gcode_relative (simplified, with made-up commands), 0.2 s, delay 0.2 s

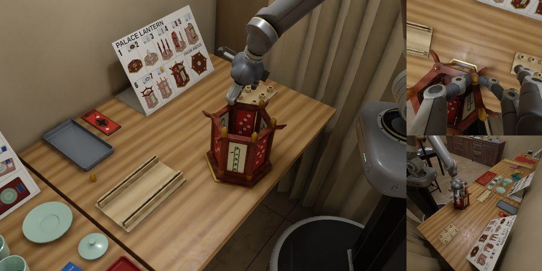R 522 -159 222, 24 -14 -96, -35 -94 5, 14, tips 0 -18 175, 30 95 176, 0 19 177, -30 95 176. Base. Camera 488 805 969, 10 -71 -69, -99 -15 2

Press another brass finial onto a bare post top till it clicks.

G91 G1 X0.6 Y-0.8 Z-4.7 A0.0 B0.0 C0.0 S0.0
